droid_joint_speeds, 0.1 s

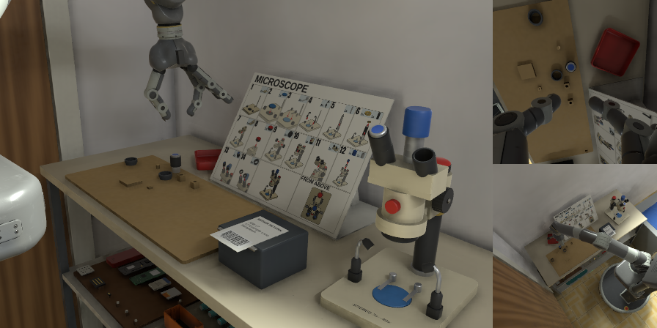R joints -41 48 -20 69 -7 73 19, 672 331 185, 7 -2 -100, 95 -30 7, 42, tips 0 -34 176, 30 124 157, 0 31 178, -30 125 157. Torso joints 734. Base. Camera -58 -649 473, 66 67 -34, 71 -70 1

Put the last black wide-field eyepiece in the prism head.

[-0.03, 0.38, 0.04, -0.25, 0.09, -0.11, 0.23, 0.73, 0.000, 0.000, 0.000, 0.000, 0.000, 0.000, 0.000, 0.000, 0.000, 0.000, 0.000, 0.000, 0.001, 0.000, 0.000, 0.00]
